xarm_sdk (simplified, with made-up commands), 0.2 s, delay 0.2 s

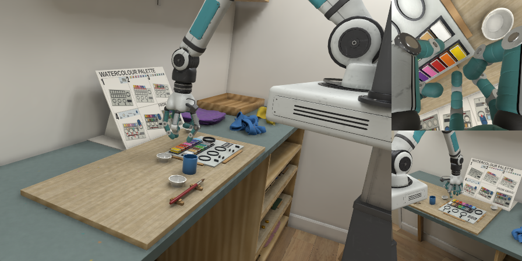R 548 79 84, 3 0 -100, 98 22 3, 35, tips 0 -41 147, 26 -8 108, 11 14 147, -11 15 147, -26 -8 109. Base. Camera -187 875 406, 62 -74 -27, -75 -65 9
arm.set_servo_cartesian([548.0, 78.8, 83.8, 178.5, 0.4, 102.5])
arm.set_gripper_position(190)
arm.move_thumb(0.0, -41.1, 146.8)
arm.move_index(25.8, -8.4, 108.4)
arm.move_middle(10.9, 14.3, 146.8)
arm.move_ring(-10.6, 14.7, 147.0)
arm.move_little(-25.9, -8.3, 108.6)
base.move(0.0, 0.0, 0.0)

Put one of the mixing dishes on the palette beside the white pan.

arm.set_servo_cartesian([531.9, 155.9, 72.9, 179.9, -0.1, 102.5])
arm.move_thumb(0.0, -41.4, 146.6)
arm.move_index(25.4, -7.9, 108.5)
arm.move_middle(11.0, 14.4, 146.8)
arm.move_ring(-10.4, 14.7, 147.0)
arm.move_little(-26.0, -8.3, 108.5)
